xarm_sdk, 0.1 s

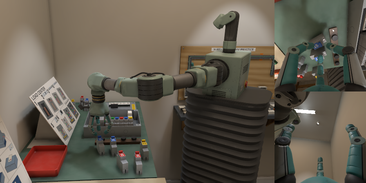R 205 -202 345, -1 15 99, 90 -43 8, 142, tips 0 -82 147, 71 41 147, -71 41 147. L 448 542 103, 0 -1 -100, 80 -60 1, 39, tips 0 28 147, 24 -14 147, -24 -14 147. Base. Camera -260 1302 604, 53 -80 -29, -84 -55 1
right.set_servo_cartesian([204.7, -201.6, 345.3, 4.3, -7.8, -116.2])
right.set_gripper_position(850)
right.move_thumb(0.0, -81.9, 146.6)
right.move_index(70.8, 40.9, 146.7)
right.move_middle(-70.8, 40.9, 146.7)
left.set_servo_cartesian([448.2, 541.8, 103.0, 179.6, 0.2, 53.2])
left.set_gripper_position(234)
left.move_thumb(0.0, 27.6, 146.7)
left.move_index(23.9, -13.6, 146.8)
left.move_middle(-24.0, -13.6, 146.6)
base.move(0.0, 0.0, 0.0)

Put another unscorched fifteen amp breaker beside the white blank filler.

right.set_servo_cartesian([204.7, -201.8, 345.2, 4.3, -7.7, -116.2])
right.move_thumb(0.0, -81.8, 146.7)
right.move_index(70.7, 40.8, 146.8)
right.move_middle(-70.7, 40.8, 146.8)
left.set_servo_cartesian([447.2, 547.0, 94.8, 179.7, 0.1, 53.5])
left.set_gripper_position(235)
left.move_thumb(0.0, 27.2, 146.7)
left.move_index(23.6, -13.4, 146.7)
left.move_middle(-23.8, -14.3, 147.3)
base.move(0.2, 0.0, 0.0)
